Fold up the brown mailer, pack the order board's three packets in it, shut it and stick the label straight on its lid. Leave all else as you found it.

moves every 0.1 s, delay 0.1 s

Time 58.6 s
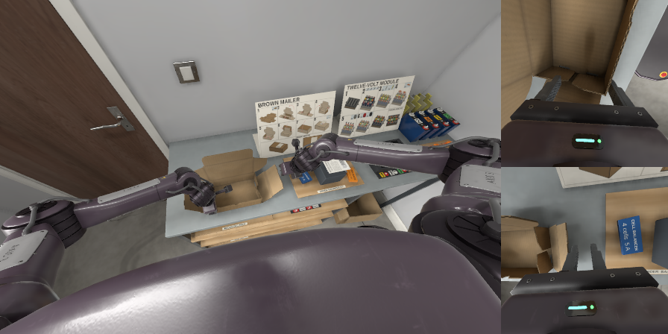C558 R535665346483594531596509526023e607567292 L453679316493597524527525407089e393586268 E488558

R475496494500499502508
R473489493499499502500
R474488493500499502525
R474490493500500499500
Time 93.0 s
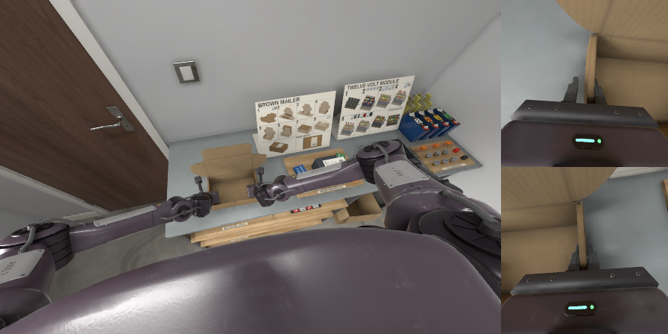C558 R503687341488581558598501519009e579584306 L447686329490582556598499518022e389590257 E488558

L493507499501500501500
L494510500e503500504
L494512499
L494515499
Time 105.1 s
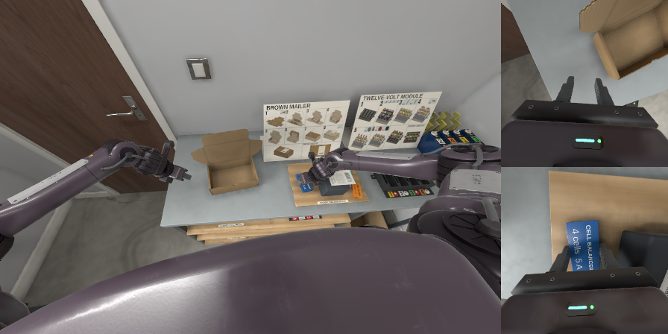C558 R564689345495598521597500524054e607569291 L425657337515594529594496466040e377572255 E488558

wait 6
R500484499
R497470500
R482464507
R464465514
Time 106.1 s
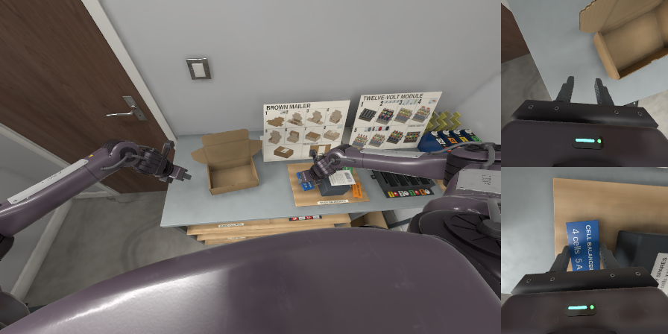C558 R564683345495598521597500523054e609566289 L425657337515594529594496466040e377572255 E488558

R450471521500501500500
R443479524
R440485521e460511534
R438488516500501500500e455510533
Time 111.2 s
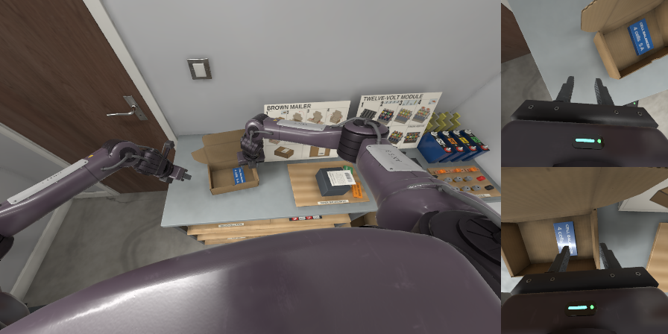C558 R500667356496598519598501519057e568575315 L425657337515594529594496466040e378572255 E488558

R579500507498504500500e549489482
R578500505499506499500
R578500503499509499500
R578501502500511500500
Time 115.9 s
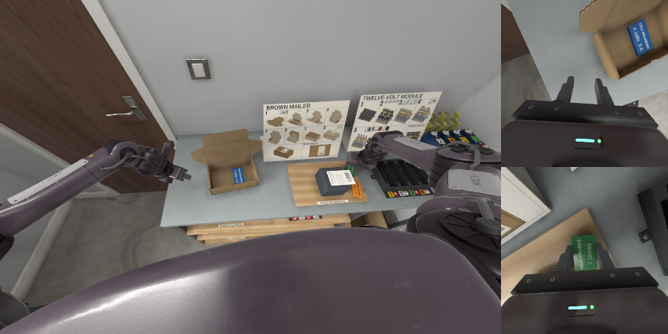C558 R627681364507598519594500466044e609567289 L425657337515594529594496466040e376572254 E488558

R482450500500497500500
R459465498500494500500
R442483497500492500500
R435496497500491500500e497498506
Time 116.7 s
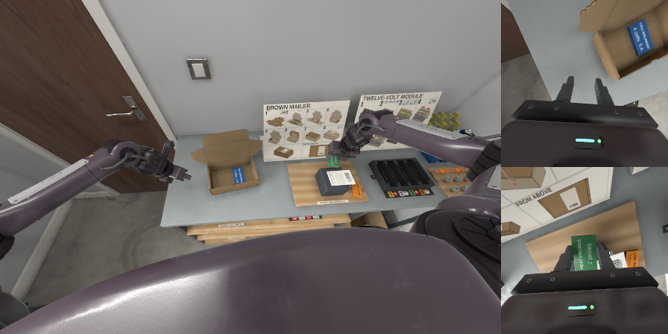C558 R588663363503598521599500485044e612560288 L425657337515594529594496466040e377572255 E488558

R433501495500490500500e481511522
R432501495500491500500e477510525
R432502496500491500500e473511526
R433502496500491500500e469513526
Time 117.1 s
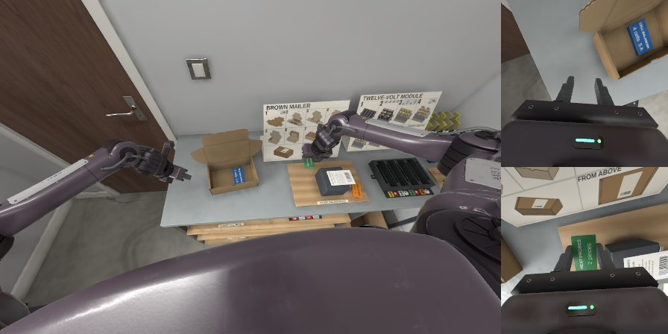C558 R562664362500598521600500497044e605564295 L425657337515594529594496466040e376572255 E488558

R434502495500492500500e466513526
R434502494500493500500e462513525
R434503493500493500500e458514523
R433504492500494501500e454514521
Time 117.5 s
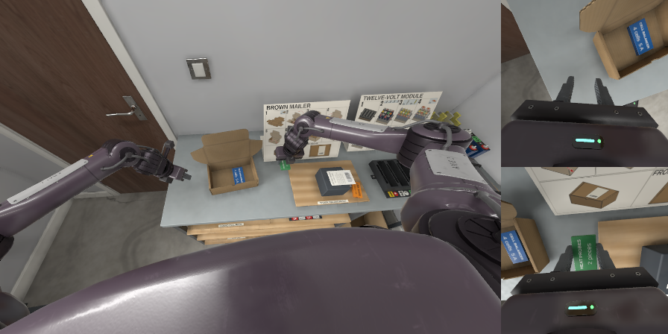C558 R533665360498598521600500510044e591569306 L425657337515594529594496466040e377572255 E488558

R434505491500496501500e451513518
R435504490501496500500e448512515
R437505490501496500500e446511511
R442505491500497500500e446509507
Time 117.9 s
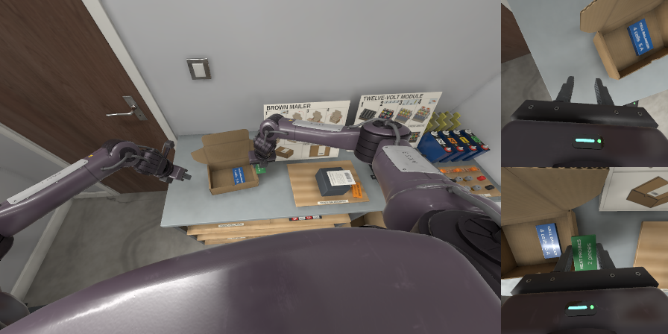C558 R500668356496598521598500518044e565576315 L425657337515594529594496466040e377572254 E488558

R453503492500498500500e455506503
R467502494e467504501
R484501497500499501500
hold
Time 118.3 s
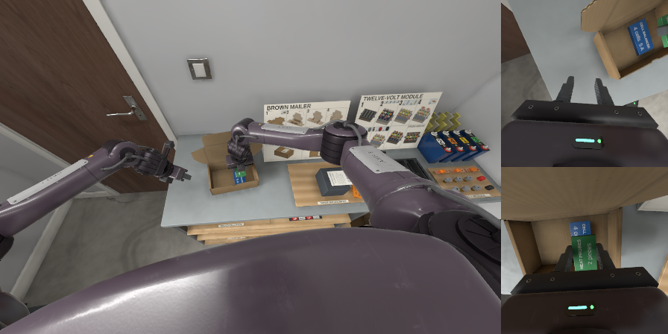C558 R482669353496598521598500521044e552577316 L425657337515594529594496466040e378572255 E488558

R502499499
hold
hold
hold
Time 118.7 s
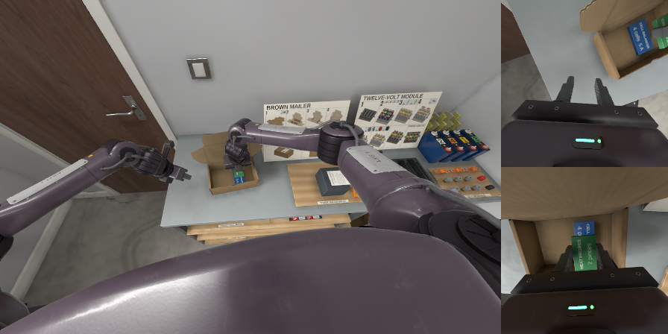C558 R481669353495598520598501521044e551577316 L425657337515594529594496466040e377571254 E488558

R502499499
hold
hold
hold
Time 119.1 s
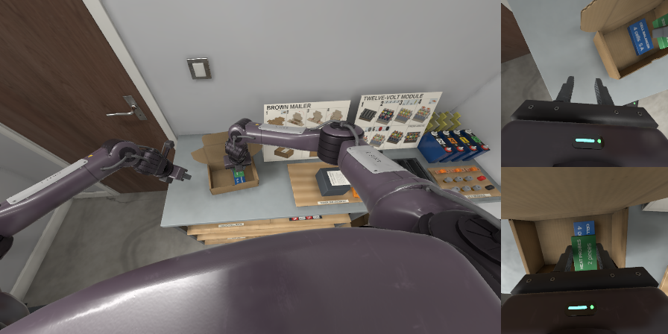C558 R481669353495598520598501521044e552577316 L425657337515594529594496466040e377571254 E488558

hold
R501508499
R501518499
R502526499
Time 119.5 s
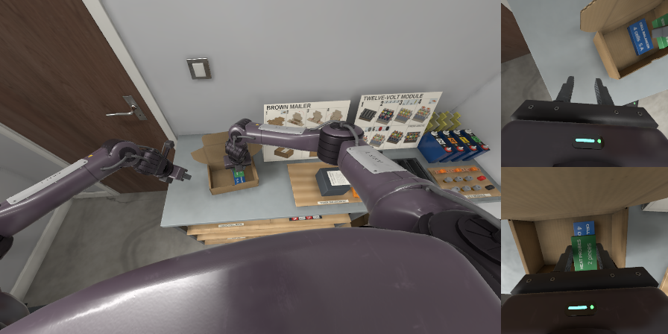C558 R481672353495598520598500521044e551579315 L425657337515594529594496466040e377572255 E488558

R501529500
R501526499
R502520499
R501512499
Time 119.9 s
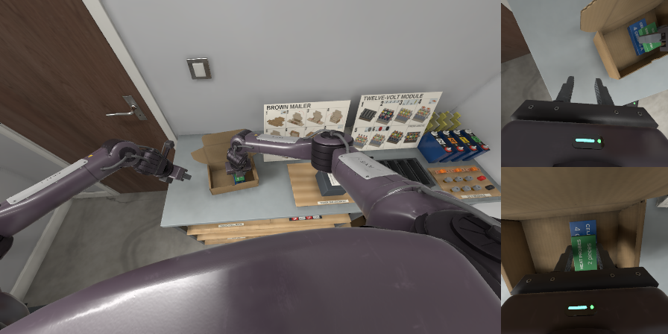C558 R481683354495598520598500521044e548583313 L425657337515594529594496466040e377571254 E488558

R501506499
hold
hold
hold
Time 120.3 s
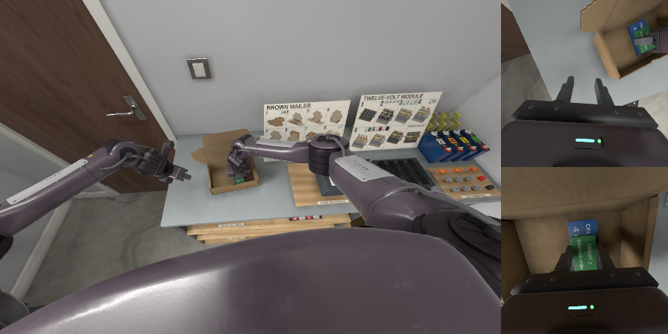C558 R481687354495598520598501521044e547585312 L425657337515594529594496466040e377571254 E488558

hold
hold
R502499499
hold
hold
hold
R501499499500500500510
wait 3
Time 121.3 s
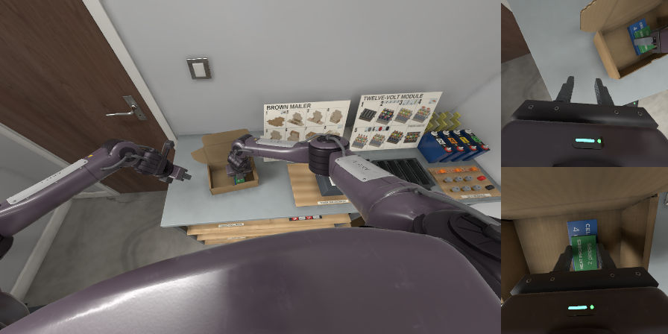C558 R482687354495598520598500521053e547585312 L425657337515594529594496466040e377571255 E488558

hold
hold
R502491499
R502476499e504489506
R507462500500499500540e513482510
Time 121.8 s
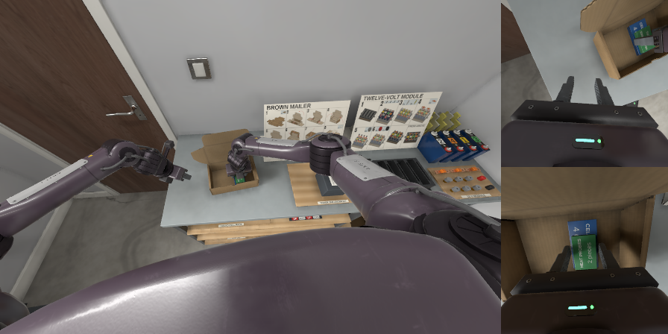C558 R482682354495598520598500521054e549583313 L425657337515594529594496466040e377572254 E488558

R516452501500497499540e523478511
R535459504499494498540
R557478507498491498540
R572494508497488497540
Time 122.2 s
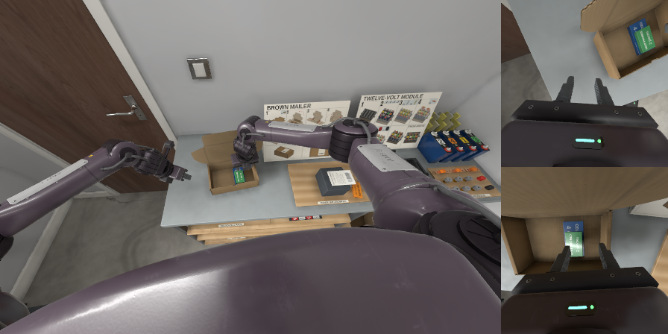C558 R492667355495598520596499528061e559576316 L425657337515594529594496466040e378572255 E488558

R575498508497487497535e549485491
R573498505497487497500e547483487
R573498500497486497500e545485483
R573499495498484498500e544485479
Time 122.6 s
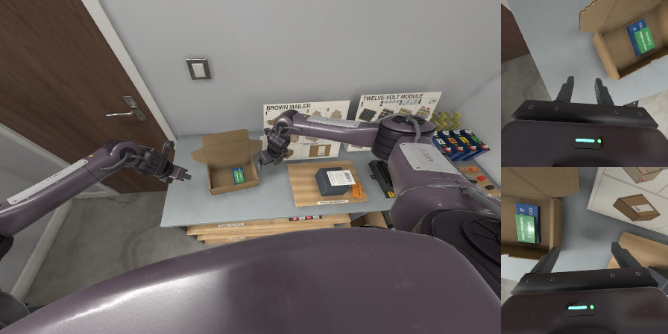C558 R528666358496599514587496549103e587568309 L425657337515594529594496466040e377572254 E488558

R573499490498483498500
R572499485498482498500
R571499481497482498500
R571499480497481497500
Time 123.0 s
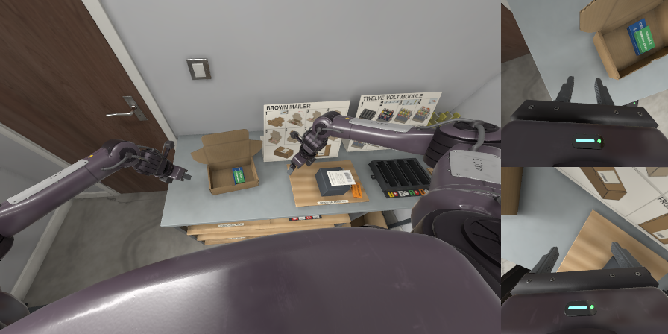C558 R556666354496599510573496568103e602563300 L425657337515594529594496466040e377572255 E488558

R570499480498481497500
R570498480498481498500
R571498480498481498500
R571499481498481498500
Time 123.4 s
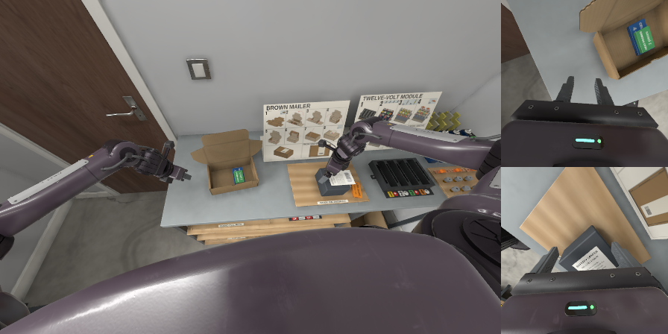C558 R591666344497600505548497588103e616555282 L425657337515594529594496466040e376572255 E488558

R570499481498481498500
R568500481498482498500
R565503482498483498500
R549510486498487498500
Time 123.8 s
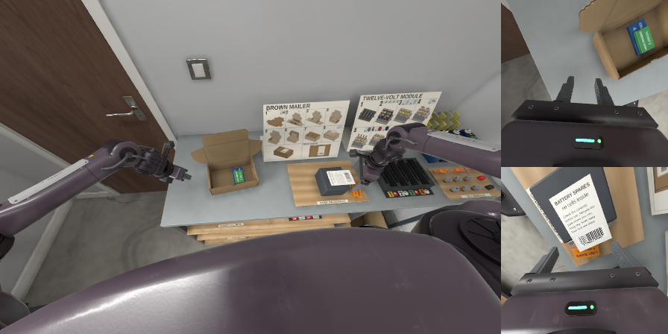C558 R617666338498600502526499597103e619553276 L425657337515594529594496466040e376572255 E488558

R524520492499493498500
R505520498
R499510499
hold
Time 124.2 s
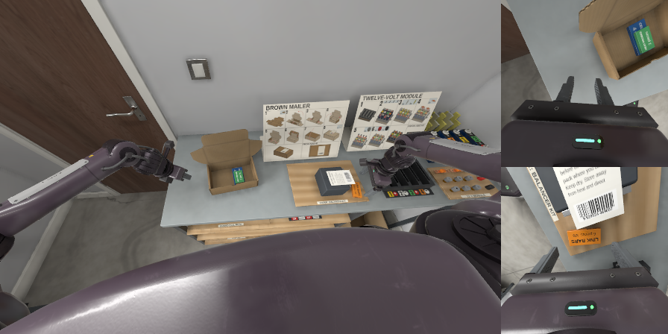C558 R627674335499600500516500599103e618555277 L425657337515594529594496466040e376572255 E488558

hold
hold
hold
hold
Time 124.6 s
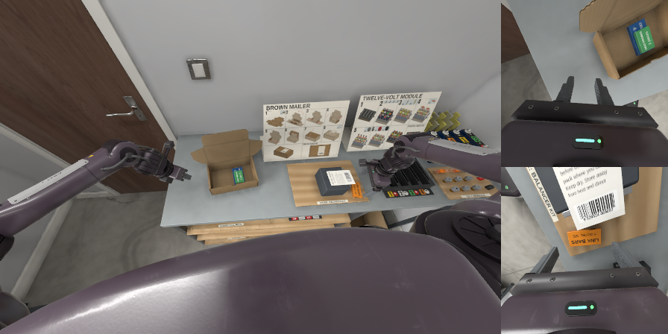C558 R627674335500600500517500599103e618555278 L425657337515594529594496466040e376572255 E488558

R498499499
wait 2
R499499499
hold
R499501499e498500506
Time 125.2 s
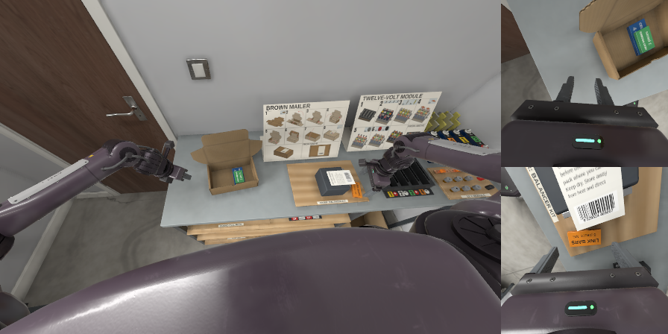C558 R627674335500600500517500599103e618555278 L425657337515594529594496466040e376572255 E488558

R499512499500499500500e494504511
R498524499
R499531498
R499530498500500500496
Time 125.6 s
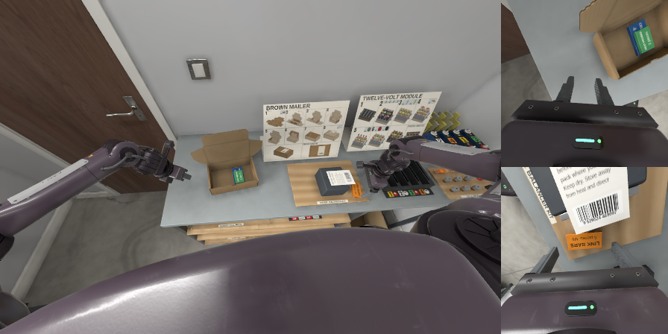C558 R627681335500600500516500599103e615560283 L425657337515594529594496466040e376572255 E488558

R499520498
R499510499
hold
R499499499
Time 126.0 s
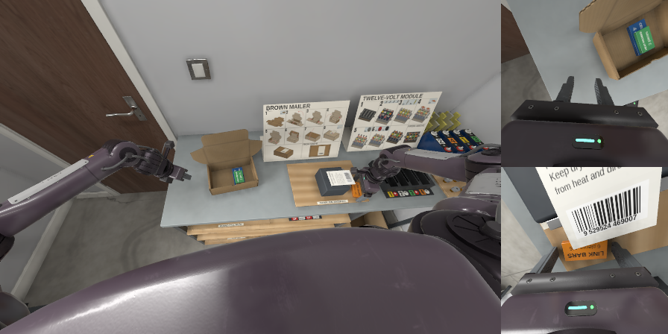C558 R627690335500600500516500599103e613564285 L425657337515594529594496466040e376572255 E488558

hold
R499499499
R499499499500500500496
hold
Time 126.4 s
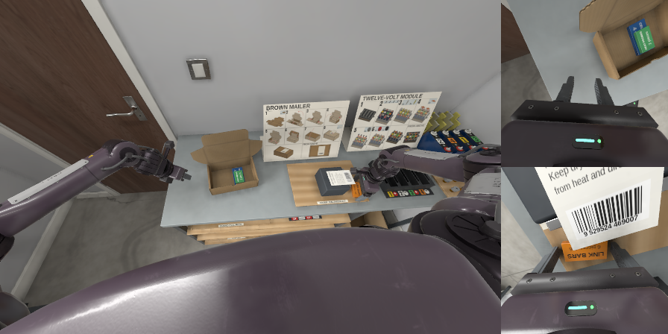C558 R627690335500600500516500599095e613564285 L425657337515594529594496466040e376572255 E488558

R499499499500500500496
hold
R500499498500500500496
hold
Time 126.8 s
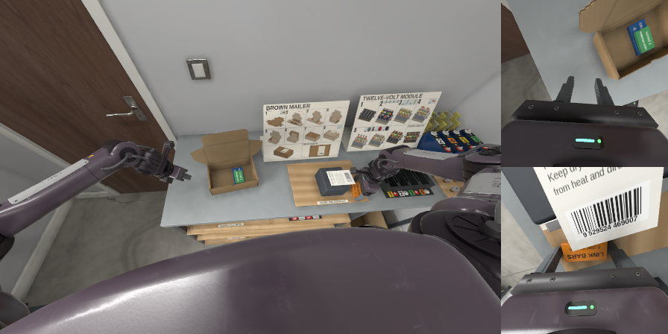C558 R627690335499600500516500599091e612564285 L425657337515594529594496466040e376572255 E488558

R499498499501500500496
R499498499
R499499499500500500496
hold
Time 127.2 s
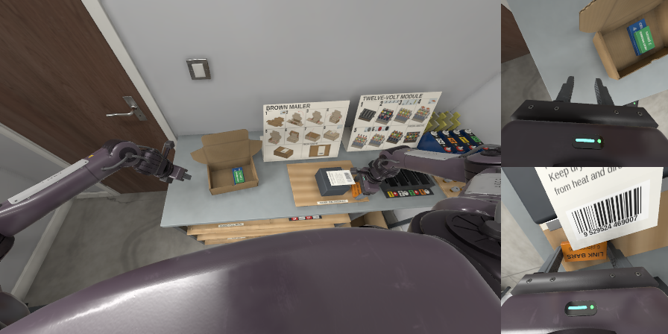C558 R627689335499600501516499599082e613564285 L425657337515594529594496466040e376572255 E488558

hold
hold
R500485499500500500496
R499468499
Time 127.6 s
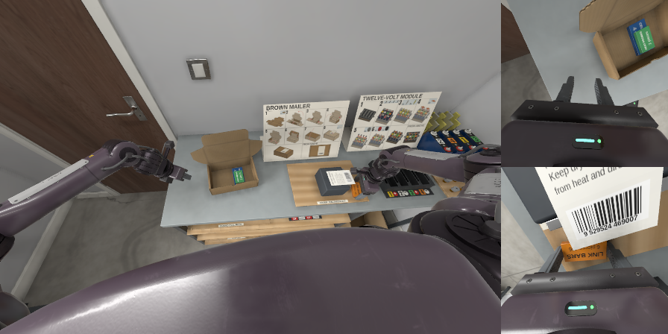C558 R627687335499600500516500599081e614562284 L425657337515594529594496466040e376572255 E488558

R498452499
R491445500500502500500
R471458505500509500500
R450477512499515500500
